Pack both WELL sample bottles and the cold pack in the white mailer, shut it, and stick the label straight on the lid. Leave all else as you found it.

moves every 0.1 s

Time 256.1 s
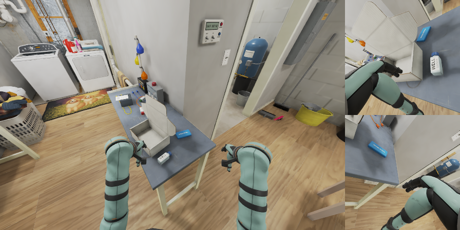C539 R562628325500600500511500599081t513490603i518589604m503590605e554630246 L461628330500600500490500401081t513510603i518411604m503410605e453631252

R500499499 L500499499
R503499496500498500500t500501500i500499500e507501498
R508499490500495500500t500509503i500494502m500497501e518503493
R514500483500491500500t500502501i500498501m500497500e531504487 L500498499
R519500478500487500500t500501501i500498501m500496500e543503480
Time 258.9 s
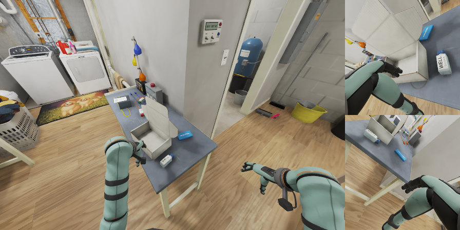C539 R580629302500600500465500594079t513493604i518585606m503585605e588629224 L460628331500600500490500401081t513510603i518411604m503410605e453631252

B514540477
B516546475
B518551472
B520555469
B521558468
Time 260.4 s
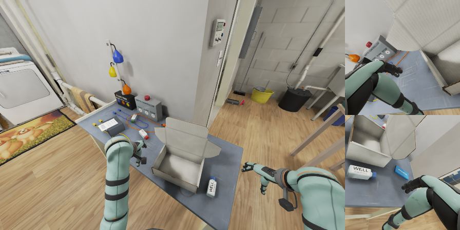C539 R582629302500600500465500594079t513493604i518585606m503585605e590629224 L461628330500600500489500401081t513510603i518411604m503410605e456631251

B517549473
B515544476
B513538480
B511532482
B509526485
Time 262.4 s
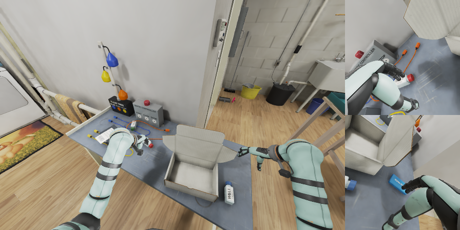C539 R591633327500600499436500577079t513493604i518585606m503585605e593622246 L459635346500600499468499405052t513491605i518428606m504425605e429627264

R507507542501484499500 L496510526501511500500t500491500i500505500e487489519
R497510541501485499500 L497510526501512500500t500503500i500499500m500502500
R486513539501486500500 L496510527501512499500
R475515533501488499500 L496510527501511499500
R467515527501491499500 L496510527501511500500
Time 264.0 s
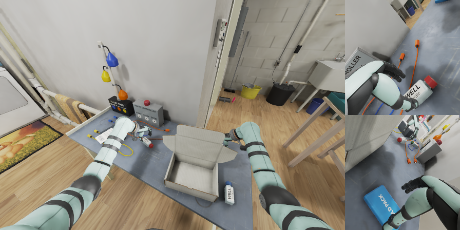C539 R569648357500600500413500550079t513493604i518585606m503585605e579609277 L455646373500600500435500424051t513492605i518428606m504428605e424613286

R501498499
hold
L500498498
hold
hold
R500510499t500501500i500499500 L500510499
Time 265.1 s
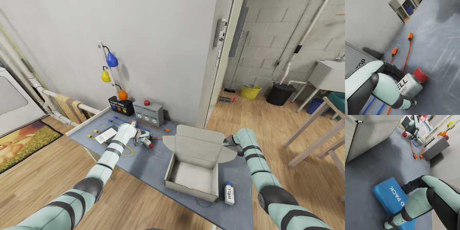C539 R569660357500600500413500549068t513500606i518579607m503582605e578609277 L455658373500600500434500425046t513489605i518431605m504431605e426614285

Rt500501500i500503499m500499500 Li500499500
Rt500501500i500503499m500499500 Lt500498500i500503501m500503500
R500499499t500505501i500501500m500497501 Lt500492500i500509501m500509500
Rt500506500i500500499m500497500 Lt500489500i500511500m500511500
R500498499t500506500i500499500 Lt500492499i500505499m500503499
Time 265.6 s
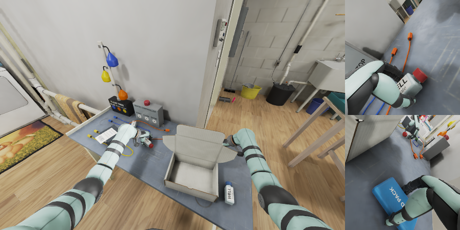C539 R569660357500600500413500549062t513504606i518578607m504579606e578609277 L455658373500600500434500425033t513484605i518438606m504438606e426614285

Rt500506500i500498500m500498500 Lt500499500i500504500m500502500
Rt500506500i500496500m500497500 Lt500493498i500507499m500503499
Rt500507499i500495500m500496500 Lt501483496i500514497m500507499
Rt501508499i500494500 Lt503473491i499518494m500509497
R500496499t501510499i500492500m500496500 L500496499t503475492i499516495
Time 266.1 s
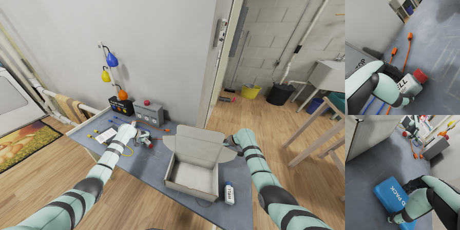C539 R569660357500600500413500549055t513509606i518577607m504576605e578609277 L455658373500600500434500425028t512481604i518442605m504441605e426614285

R500484499t501512499i500490500m500495500 L500484499t502478494i499515496m500508498
R500470499t501514498i499489499m500494499e499500500 L500471499t502480494i500514496m500507498
R500462498t501516498i499488500m500494499 L500463499t502482496i500512497m500506499
R500462498t501518497i500488499m500493499 L500461499t501485497i500510498m500505499
R500476498t501520497i500487499m500491499 L500474499t501488497i499508498m500504499e501495505
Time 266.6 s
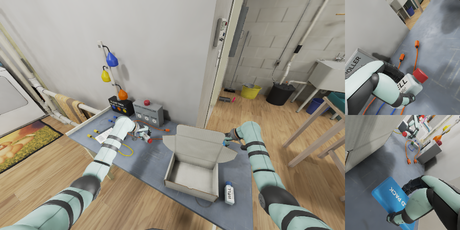C539 R569645357500600500413500549053t513509605i517574606m504574605e579609277 L456644373500600500434500425028t513482605i518441606m503441606e424612287

R500491499t501522496i500485499m500490499 Lt501490498i499507498
Rt501524496i500485499m500489499 Lt501491499i500506499m500503499
Rt501525495i500484499 Lt501492499
Lt501490498
Rt502527494i499483498m500488498 Lt501491498
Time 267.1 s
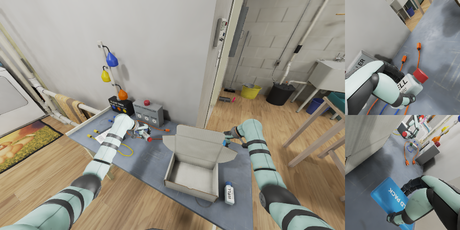C539 R569644357500600500413500549052t513509605i518574606m503574605e579608277 L455642373500600500434500425029t513482605i518441606m503441606e424612287

R499498498 L500497498t501492498i499505498m500502499
Li499505499
Rt501524496i500485499m500490498 L500498498t501491498i499506499
R500498498t500520497i500488500m501491499 Lt501487497i500508498m500504499
Rt500517498i500490500m501492499 Lt501484496i500511497m500505498
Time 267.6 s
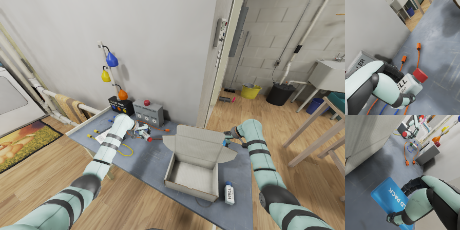C539 R569644357500600500413500549052t513509605i517573605m503573605e579609277 L456642373500600500434500425029t513482604i517441606m503440605e424612287

Rt500514498i500492500m500493499
R505497495501499500500t500512499i500493500m500494499 L500497497500501500500t501485497
R513495490t500515499i500492500m500493499 L501497494500503500500
R524492483500498500500t500518498i500490500 L502496491500506500500
R535490476500497500500t500523497i500487500m500491499 L503495487500509500500
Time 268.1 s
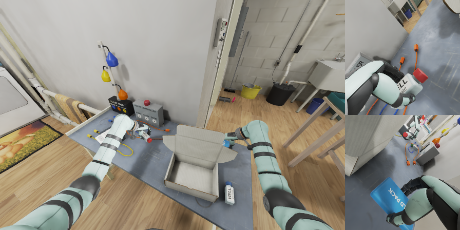C539 R575642353500600500412500548053t513508605i518573606m503573605e583610274 L456641371500600500430500428028t513482605i518442605m503441605e424613286

R538488470500497500500t501526495i500485499m500490498 L504494485500510500500
R535487464500497500500 L504494484500510500500
R525489458499496500500e519510473 L503495484500510500500
R513490453499496500500t501525496 L503495485500511500500t500486497i500509498m501504499
R501491451499497500500t501523497i499486499 L503495485500511500500
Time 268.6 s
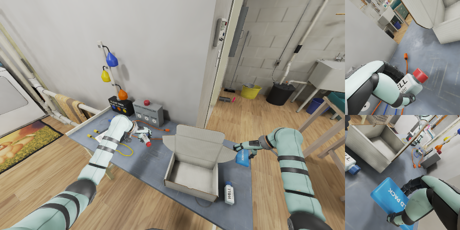C539 R590637333501600501409500542052t513509605i518573606m503573605e594615259 L458639363500600500417500444028t513482605i518442605m503441605e420614284

R492492450499497500500t501521497i499488499m501491499 L503495484500510500500
R486494450499496501500t501519497i500489499e509511458 L503495485500510500500
R483494450499496501500t501518498i500490500m500492499e506509459 L503494485499510500500t501487497i499509498
R478494456499497501500t501517498i500491500e503507464 L502495485499510499500
R468496466499497501500m500493499e497507474 L503495485500511499500
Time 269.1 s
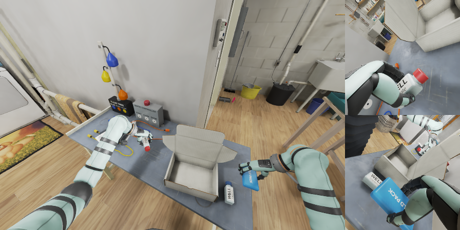C539 R583634307501600501407501537053t513508605i518573606m503573605e599621236 L460637355500600500408500461028t512482604i518441605m504441605e418614282

R459497482499497501500t501518498i500490500m500492499e490508490 L503495485500511500500
R454498500t501519498i500489500e482509509 L502496485500510500500
R451499512500498501500t501521497i500488499m500491499e477509520 L503496486500510500500
R450500515t501523496i499487499e474507523 L503495486499510500500
R450499515500498500500t501524496i499486499m501490499e472506524 L503494485499511500500
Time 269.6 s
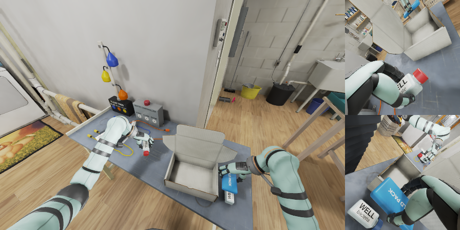C539 R558634307500600500406500533052t513508605i518573605m503573605e590626240 L462636347500600500402500480028t512482604i518441606m504441605e416614280

R451499515i500487499e470505524 L503495484500511500500
R451499515500499501500t501522497m500491499e468504522 L503495484500510500500
R451499514500498501500t501520498i500488500e474500522 L503495485500510500500
R454504514t500519498i499489500m500492499e487496520 L504495485500510500500
R458513513501499500500t500518498i499490500e490496515 L504495485499510500500t502487498
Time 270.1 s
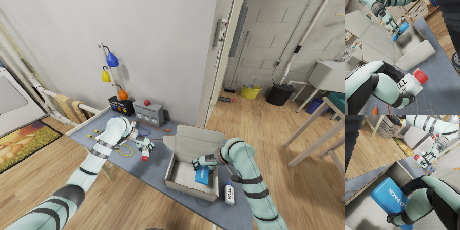C539 R531635315501600499405501530053t513508605i518573606m503573605e577626252 L464634339500600501400500500028t512482604i518441606m504441605e413614279

R470526509501499501500t501522497i500488500m500491499e494499505 L504494485499511500500
R486540504t501525496i500486499m500490498e497504492 L504494484500511499500
R498543500t502526495i500485499e503505488 L504494484500510499500
R501536498e504504490 L504495485500510500500t502489497i500507498
R502526499e499503492 L504495487500509500500m500504499
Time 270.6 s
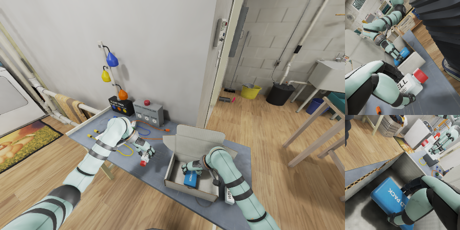C539 R523654318500600500404500529052t513508605i518573606m503573605e576627250 L466632331500600500402500520028t513482605i518441605m504441605e410613279

R502516499t501524496i499486499 L503496490500507500500t501490498m500503499
R501507499t500512499i500493500m500495499 L502497493499505500500t500488497i499508498m500504499
R500502499t500501500i501500500m500500501 Lt501484496i499510497m500505498
Rt500499500i500501500m500501500 L500498499500500500500t501483496i499511497
Rt500499500i500502500m500502500 Lt501483496
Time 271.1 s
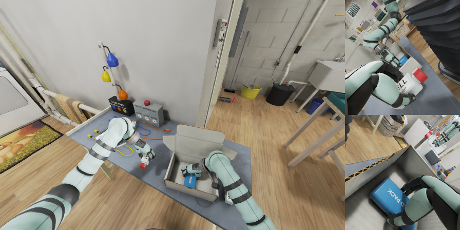C539 R523659318500600500404500529055t513506605i518574606m503574605e575628249 L466631328500600500404500528028t513482604i517441605m504441605e410612280

Rt500499500i500502500m500503500 Lt501482496m500505499
Rt500498500i500503500m500503500
Rt500493500i500505500m500504500
Rt500495500i500503500m500502500 Lt501483496
Ri500501500 Lt501485496
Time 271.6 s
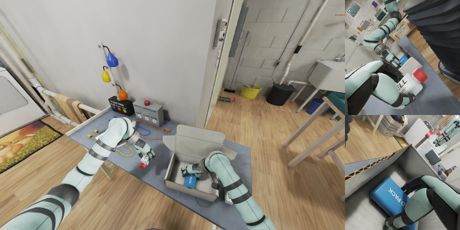C539 R523660318500600500404500529064t513501605i518579606m503578605e575628249 L466631328500600500404500527028t513481605i517441605m504441605e410612279

Ri500499500 Li500510498
Lt500486497i500509498
hold
hold
Lt501487497m500505498
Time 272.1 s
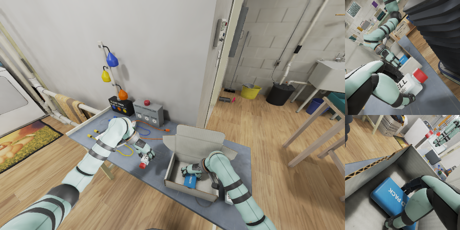C539 R523659318500600500404500529066t512500605i518578606m503578605e575628249 L466631328500600500404500527028t513482605i518441605m504441605e410612279

hold
R501499500
hold
R501498499
Lt501485497
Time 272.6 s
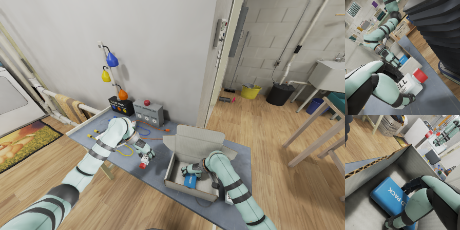C539 R523659318500600500404500529066t512500605i518578606m503578605e575628249 L466631328500600500404500527028t513482605i518441605m504441605e410612279

hold
R500497499 L502498498
R500489499 L511498497
R501478499 L521498496t500486497
R501464499 L533499495e523507506
R502455499t500502500i500499500m500497501 L543500494500499500500e531508507
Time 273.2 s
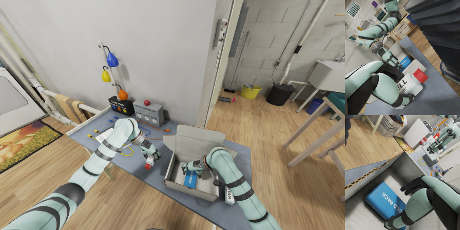C539 R523650318500600500404500529066t513500605i518578606m503578605e577626252 L475631327500600500404500527028t513482605i518441605m504441605e415614281

R508455496t500504500i500497500m500494501 L547499493e532506508
R517461492t500504500m500495500 L547499493t501487497e533505507
R529476486t500504500i500497500m500496500 L547499493501499500500e534504506
R539492481500501500500t500504500i500497500 L545501493e534503504
R544499479i500497500 L538513494e530505498
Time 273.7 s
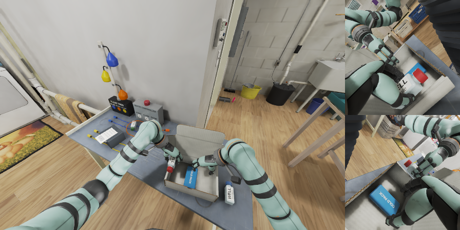C539 R535634313500600501405500530055t513505605i518574606m503572605e590622251 L501633324500600500403500526028t513482605i518441605m504441605e433616284

R545501479t500503500i500499500m500499500 L528526495e518506495
R545502480t500509500i500496500m500497500 L515536497e507507491
R543504481499501500500t500501500i500501500m500500499 L503542499e498506491
R539512482t500498500i500499500m500501500 L498536499e497505492
R533520484 L497527499
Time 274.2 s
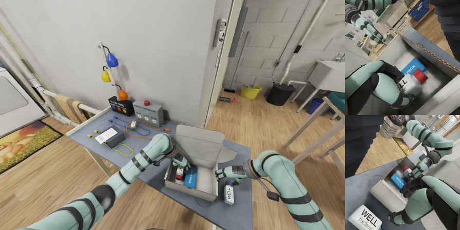C539 R557636304499600501405499531049t513510605i518572606m503570605e602620234 L509650323499600500403499526028t513482605i518441605m504441605e437619281

R521523490 L498517499
R509521496e490508489 L499509499t501490498i500506499m500503499
R502513498 Lt500497500i500502500m500501500
Lt500501500i500499500m500499500
Lt500501500i500499500m500499500
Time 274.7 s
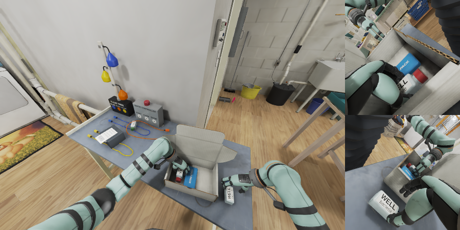C539 R565646300500600500405499531052t513507605i518571606m503572605e599622227 L509657323500600500403500526030t513483605i518441606m504440605e438621279

Lt500501500i500498500m500498500
Lt500502500i500498500m500498500
Lt500505500i500494500m500494500
Lm500494500
hold
Lt500501500
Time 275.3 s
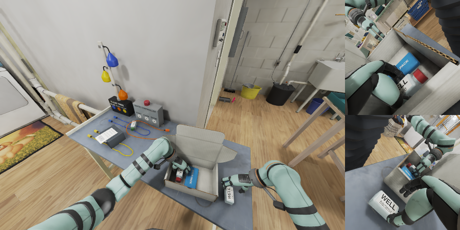C539 R565646300500600500405500531052t513507605i518571606m503572605e600622227 L509657323500600500403500526042t512488605i518434606m504433605e438621279

hold
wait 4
R499498500 L499499500
hold
hold
hold
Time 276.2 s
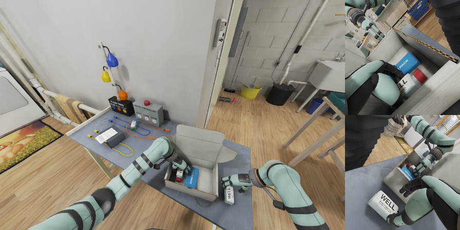C539 R565646300500600500405500531052t513507605i518571606m503572605e600622227 L508657324500600500403500526043t512489605i518434606m504433605e438621279

R499510499t500501500i500501500m500499500 L499488499
R499522499t500506500i500497500m500498500 L499475499
R499525499t500501500i500499500 L499462499
R499523499t500503500i500498500m500498500e484509496 L498454500500499500500t500502500i500497500m500498500
R499514499t501511499i500493499m500495499 L490456502500494499500t500508500i500492500m500492500
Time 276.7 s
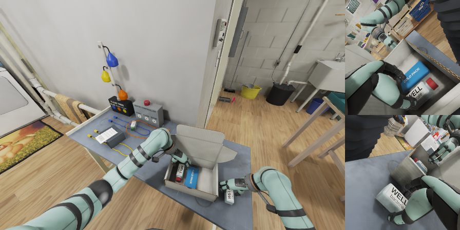C539 R565658300499600500405499531046t513511605i518569606m503569605e594626225 L508640324500600501403500524045t512490605i518432606m504432605e435617285

Rt500504500i500496500m500495500 L481464503501489497500t500512500i500488500m500488500
Rt500504500i500492500m500491500 L474478505501486496500e478502491
Rt499503500i500495500m500495500 L470490505501484495500e479508482
Ri500494500m500495500 L469496505502483495500e478510479
Rt500504500i500496500m500496500 L470498506502483496500e480509479
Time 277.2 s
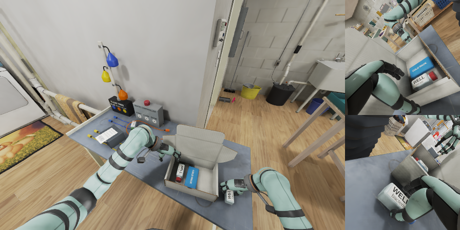C539 R565658300500600500405500531031t512517605i518560606m503561605e593626225 L493632327507600505400508495067t512501605i518421606m503421605e423618279

Rt501506499i500495499m500498499 L470498507502483496500e483508478
Rt502516496i500490497m500496498 L471497506502483496500e485508477
Rt502523493i499486496m500494498 L471497506502483496500e486507477
Rt502521494i499487496 L471497506502483496500e489507478
Rt502521494i499486496m500492498 L473498507502483496500
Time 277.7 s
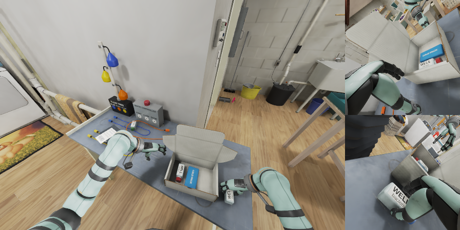C539 R565658300500600500405500531028t513519604i517559605m503560605e593626225 L477631331513598512408516463068t512501605i518421606m503421605e414622266

Rt502522494i500485496 L477499509502483496500
R500493499t502523493i500484496m501492498 L483500513502483496500
R500486499t502524492 L490501517502483496500
R500478500 L498502523502483496500
R500471500 L505503527503483496500e527508502
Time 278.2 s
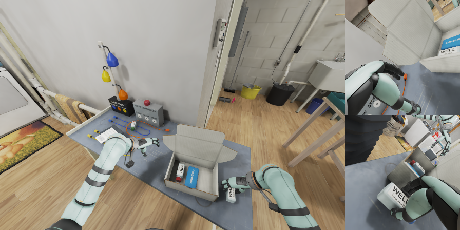C539 R565651300500600500405500531027t513520604i518559606m504560605e596625226 L471632342516597520427525437068t512501605i518421606m504421605e417626261

R500466499 L512504531503483496500e534507505
R500466499 L516505533503482496500e533504510
R500472499 L517505533502482496500e524499514
R499479499 L517504532502484496500e514495518
R499488499 L513503527503487497500e508494517
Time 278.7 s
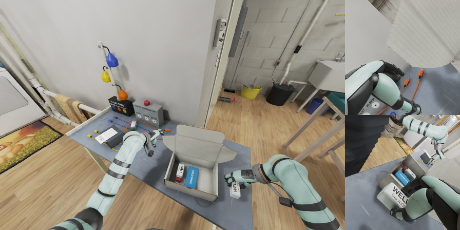C539 R565637300500600500405500531027t513520604i518559606m504560605e604619230 L479635360516595528453532418068t512501605i518421606m504420605e430627267

L509502519503490498500e504495513
L506500509e502497507
Le501499503
L500498499500500500500
hold
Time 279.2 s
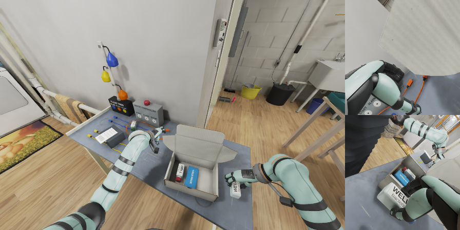C539 R565637300500600500405500531027t513520604i518559606m504560605e605618230 L481636364515594530459534416068t512501605i518421606m504420605e431625270

hold
R493491502
R485485506
R474487512e492501525
R463492518e482506532
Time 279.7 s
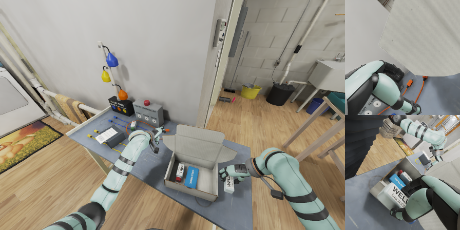C539 R556633304500600500405500531027t513520604i518559606m504560605e604618237 L481636364515594531459534416068t512501605i518421606m504420605e431625270

R457495520e477506533
R457499519e474506530
R463511516i499483495m500491497e471510519
R472525512e470514506
R485536506e474515492
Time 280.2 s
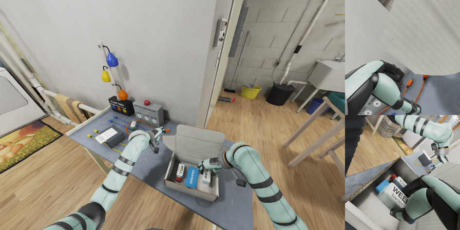C539 R537641313500600500405500531027t513520604i517559606m504560605e590623249 L481636364515594530459534416068t512501605i518421606m504420605e432625270

R495541501e479514484
R500536498e484510484
R500527498e489507489
R500517499e493504494
R500510499t501518495i500487497m500493498
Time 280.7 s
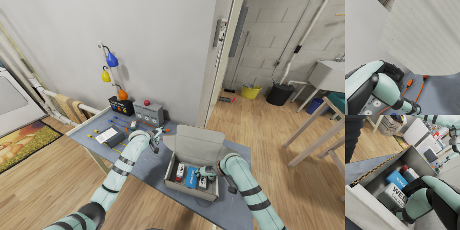C539 R537657314500600500405500531027t513520604i517559606m504560605e582628242 L481636364515594530459534416068t512501605i518421606m504420605e432625270

Rt500506499i500496499m500498499
Rt500499500i500501500m500501500
R500499499t500499500i500501500m500502500
Rt500499500i500502500m500502500
Rt500499500i500502500m500503500
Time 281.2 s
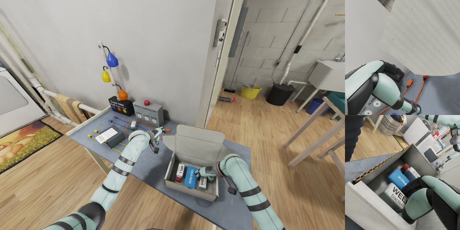C539 R537657314500600500405500531032t513517605i517562606m503562605e582628242 L481636364515594530458534416068t512501605i518421606m504420605e432625270

Rt500495500i500505500m500506500
Rm500507500
Rt500497500
Rm500501500
R500497499
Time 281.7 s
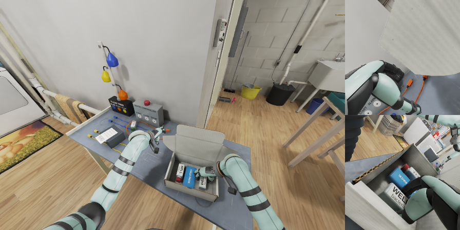C539 R537657314500600500405500531042t513513605i517566606m503568605e582628242 L481636364515594530459534416068t512501605i518421606m504420605e432625270

R500488499
R500476499m500498500
R500463499
R501454499500501500500t500497500i500503500m500502500e515489518
R509456497501505500500t500492500i500508500m500508500e516490510
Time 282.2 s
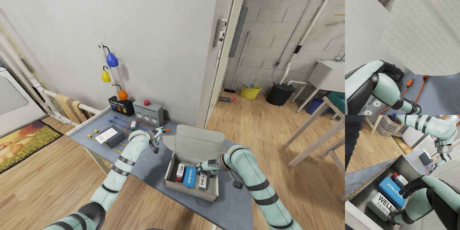C539 R538640313500600501405500533044t513511605i517568606m503568605e587625247 L481636364515594530459534416068t512501605i518421606m504420605e432625270

R517463494502510501500t500487500i500513500m500513500e518493497
R524477491503514503500
R528490490504516503500
R529496490504517502500
R529497490504517502500e500506468
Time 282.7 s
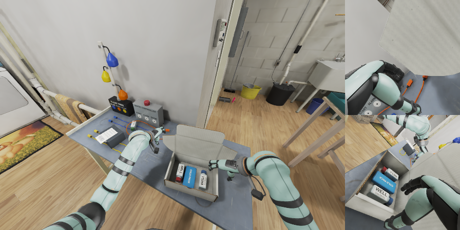C539 R552632309497600508419493558068t513499605i517579606m503579605e595624237 L481636364515594530458534416068t512501605i518421606m504420605e431625270

R529498490504517503500e496507467
R528498491504517503500e495505469
R528498491504517502500e494504471
R528497491504517502500e492503472
R526498493504517502500e489504476
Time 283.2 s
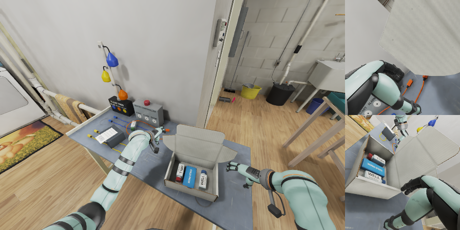C539 R568631305495598517442483580068t513499605i517579606m503579605e592627219 L481636364515594530458534416068t512501605i518421606m504420605e431625270

R524499496504517502500e486504482
R522499502504517502500e484505490
R519500509504517502500e482506498
R514502518504517502500e479508509
R509503526504517502500e476509518
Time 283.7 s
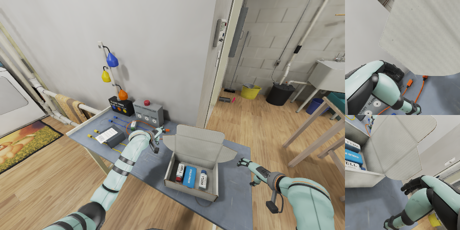C539 R579632311497597525472475593068t513499605i517579606m503579605e583630215 L481636364515594530458534416068t512501605i518421606m504420605e431625271

R506504533504517502500e479507523
R504505537504517502500e490503523
R503505538504517501500e499500523
R504505536505516501500e502499523
R503503529504513501500e501499519
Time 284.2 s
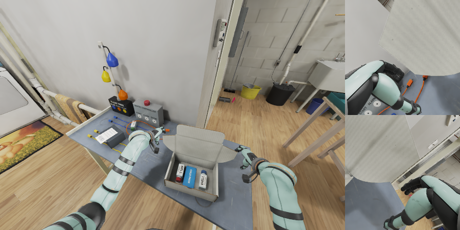C539 R582635329502595532501468595068t513499605i517579606m503579605e578631227 L481636364515594530458534416068t512501605i518421606m504420605e432625270

R501501521503509501500e497500516
R500499511502505501500e496500509
R499499503
hold
hold
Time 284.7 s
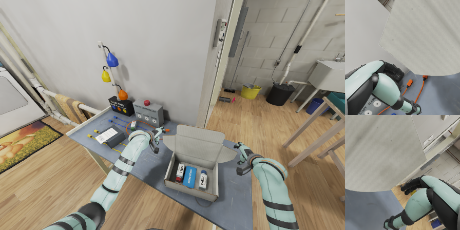C539 R582636335504594534510466594068t513499605i517579606m503579605e577631232 L481636364515594530459534416068t512501605i518421606m504420605e432625270

R496498500e501500501 L503498498
R492498502e503499502 L507498497
R488499502e504499502 L512499495e502500501
R485499501e499500502 L514499493e498499503
R486498497e495502499 L509498491e498500499
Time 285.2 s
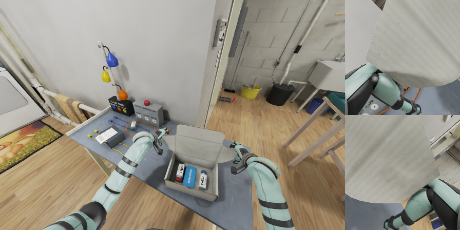C539 R577636336504594534510466594068t513499605i517579606m503579605e578631232 L486636362515594531459534416068t512501605i518421606m504420605e432625270

R490498493 L504498489e499503494
R492499489 L501499486e499504491
R492498487e502500489 L500498484e499505489
R490498486e506499489 L501498483500499500500t501500499e501505487
R488499486500501499500e499501489 L503499481t502500499e502506486
